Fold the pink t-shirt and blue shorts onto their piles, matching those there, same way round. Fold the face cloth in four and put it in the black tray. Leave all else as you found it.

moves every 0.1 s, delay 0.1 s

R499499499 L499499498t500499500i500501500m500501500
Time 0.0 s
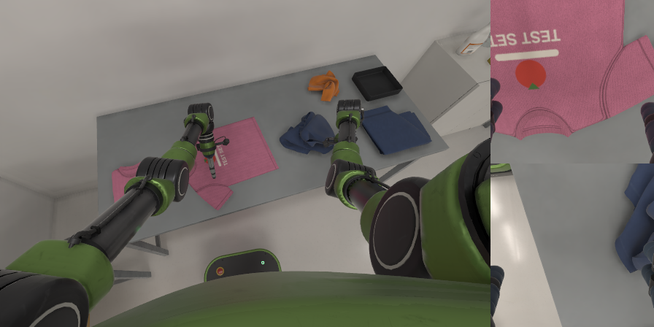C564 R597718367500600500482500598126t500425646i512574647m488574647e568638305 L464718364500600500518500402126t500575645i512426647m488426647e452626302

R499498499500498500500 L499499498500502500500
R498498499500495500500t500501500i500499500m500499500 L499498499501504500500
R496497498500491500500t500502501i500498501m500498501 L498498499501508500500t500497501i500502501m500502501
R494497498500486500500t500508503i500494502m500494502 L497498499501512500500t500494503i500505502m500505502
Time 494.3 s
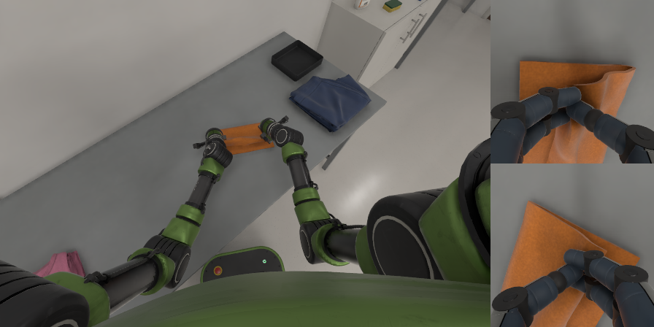C564 R523710390493592539564534431000t500501641i512501646m488501646e550653271 L471709378493592539478460589000t500503640i512499642m488493645e451651259

Rt500518489i500482490m500481490
Rt500519488i500481489m500480489
Ri500482490
Rm500482489
Rt500518488
Rt500497502i500502501m500502501
Rt500495502i500504501m500504501
Rt500493503i500505502m500505502
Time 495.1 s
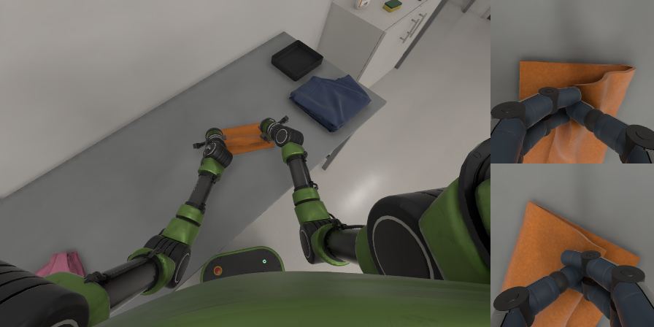C564 R523710390493592539564534431000t500502641i512499645m488498645e550653271 L471709378493592539478460589000t500503640i512499642m488493645e451651259

Rt500506497i500492497m500492497
Rt500515491i500484492m500483492
Rt500519487i500481488m500480488
Rt500519487i500482489
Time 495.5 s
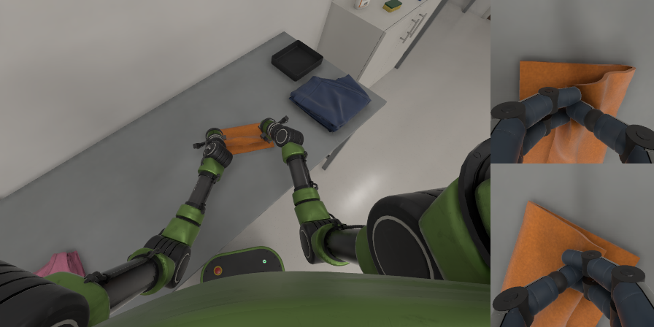C564 R523710390493592539564534431000t500502641i512499645m488498645e550653271 L471709378493592539478460589000t500503640i512499642m488493645e451651259

Rt500519488m500482489
hold
Rt500497502i500503501m500503501
Rt500492503i500506502m500507502
Rt500492503i500506502m500507502
Rt500507496i500492496m500491496
Rt500516490i500484491m500483491
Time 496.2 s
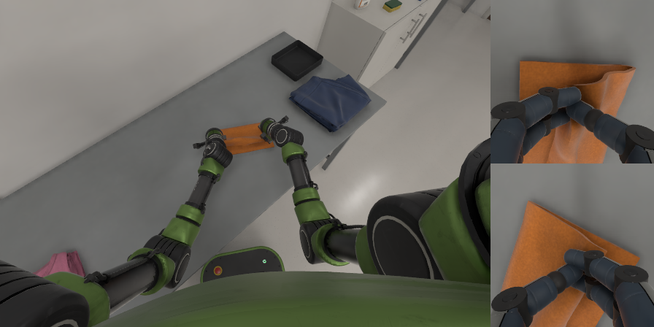C564 R523710390493592539564534431000t500502641i512501645m488501646e550653271 L471709378493592539478460589000t500503640i512499642m488493645e451651259

Rt500519488i500481489m500480489
hold
Rt500519488i500483490m500482489
Rm500482490
Rt500497502i500502501m500502501
Rt500493503i500505502m500506502
Rt500491503i500507502m500507502
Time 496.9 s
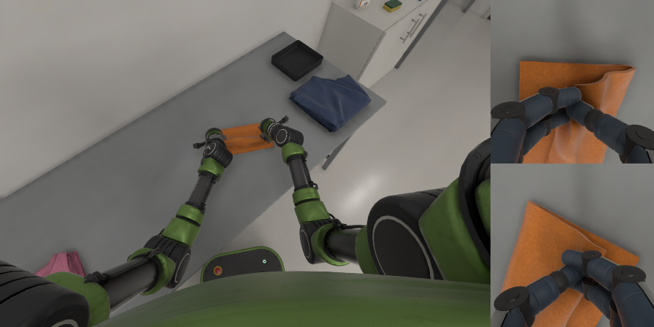C564 R523710390493592539564534431000t500502642i512500645m488500646e550653271 L471709378493592539478460589000t500503640i512499642m488493645e451651259

Rt500507496i500492496m500491496
Rt500516490i500484491m500482491
Rt500519487i500481489m500480488
Rt500519488i500482490m500481489
hold
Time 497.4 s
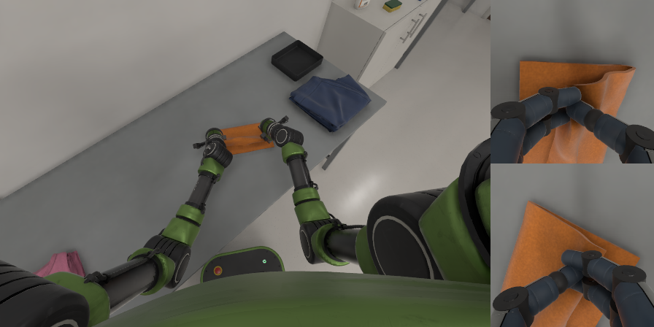C564 R523710390493592539564534431000t500503641i512498644m488498645e550653271 L471709378493592539478460589000t500503640i512499642m488493645e451651259

hold
Rt500495502i500503501m500504501
Rt500492503i500506502m500506502
Rt500493503i500505502
Rt500508496i500491496m500490496
Rt500517490i500483491m500482491
Rt500519487i500481489m500480488
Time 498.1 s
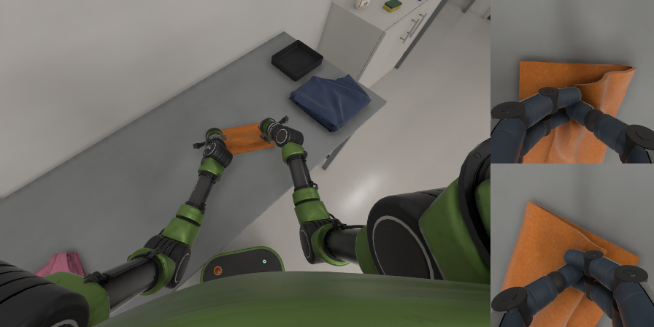C564 R523710390493592539564534431000t500501641i512501645m488500646e550653271 L471709378493592539478460589000t500503640i512499642m488493645e451651259

Rt500519488m500482489
Ri500483490m500482489
hold
Rt500493504i500505502m500506502
Rt500492503i500507502m500507502
Rt500491503i500507502m500507502
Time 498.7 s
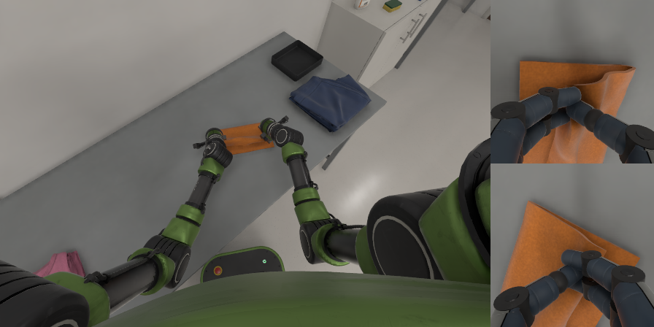C564 R523710390493592539564534431000t500501642i512500646m488500646e550653271 L471709378493592539478460589000t500503640i512499642m488493645e451651259

Rt500509495i500490495m500489495
Rt500518489i500482490m500481490
Rt500519488i500481490m500480489
Ri500482490
Rt500518488
